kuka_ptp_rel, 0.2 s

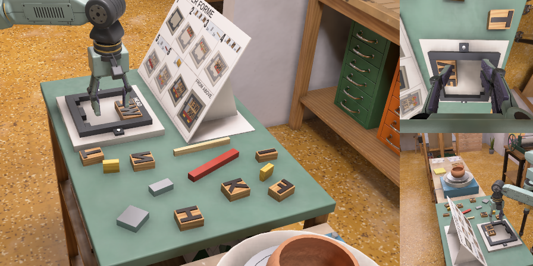R joints -81 107 68 122 67 101 48, 581 110 90, 1 7 -100, -100 8 -1, 62. Torso joints 568. Base. Camera 253 -916 713, 41 73 -55, 88 -47 4

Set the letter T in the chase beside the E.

PTP_REL {A1 -0.38, A2 0.32, A3 -2.88, A4 5.38, A5 -3.99, A6 -1.57, A7 -6.12}
